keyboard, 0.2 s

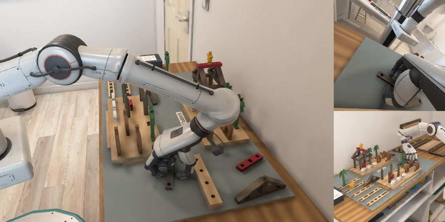R 5 621 573, -2 100 0, -100 -2 9, 16, tips 24 40 154, 25 93 156, 9 61 106, -14 57 94, -30 55 85. Base. Camera 630, -1 54 84, 100 1 0

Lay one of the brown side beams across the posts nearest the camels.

> r1 x1 index 0 1 0
